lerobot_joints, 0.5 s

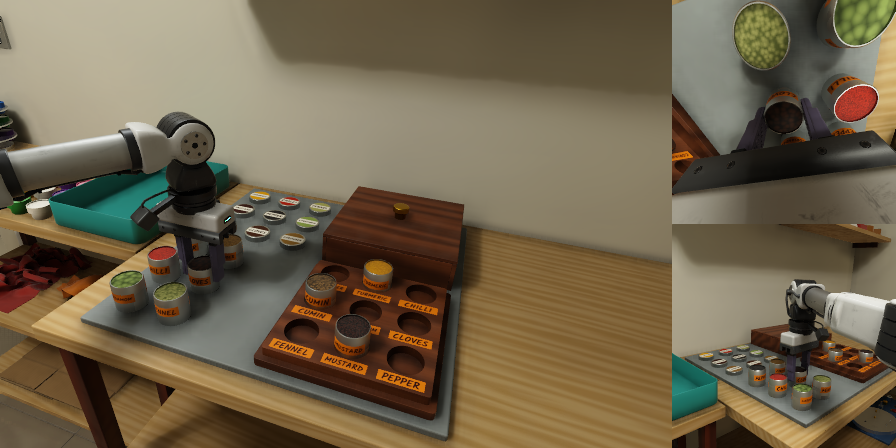R joints -69 93 86 104 86 93 147, 713 144 907, 0 0 -100, 5 100 0, 47. Torso joints 609. Base. Camera 242 -204 1302, 85 22 -48, 28 -96 5
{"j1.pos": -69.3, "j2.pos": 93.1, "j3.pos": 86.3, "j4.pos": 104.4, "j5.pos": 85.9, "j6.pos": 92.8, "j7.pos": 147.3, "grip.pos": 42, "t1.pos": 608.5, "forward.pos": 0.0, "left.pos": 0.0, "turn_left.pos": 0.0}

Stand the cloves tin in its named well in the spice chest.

{"j1.pos": -64.3, "j2.pos": 97.9, "j3.pos": 81.0, "j4.pos": 105.8, "j5.pos": 79.7, "j6.pos": 96.4, "j7.pos": 140.0, "grip.pos": 28, "t1.pos": 608.5, "forward.pos": 0.0, "left.pos": 0.0, "turn_left.pos": 0.0}
